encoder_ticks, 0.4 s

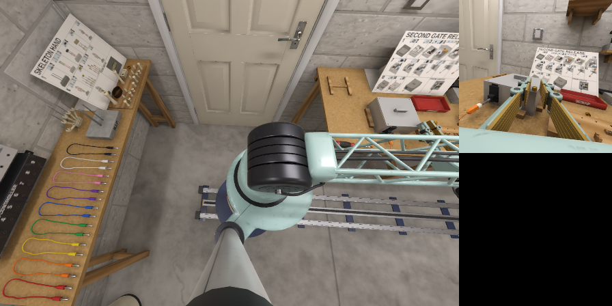R joints 138 83 66 78 98 31, -375 -814 916, 84 -54 1, -54 -84 -1, 26. Torso joints 224. Base. Head -45 69. Camera 19 170 1627, 26 -26 -93, -71 -71 0
3613,2987,2799,2932,3161,2400,26,224,0,0,2048,1535,2829

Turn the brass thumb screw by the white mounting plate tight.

3610,2956,2808,2902,3151,2350,26,224,0,0,2048,1535,2829
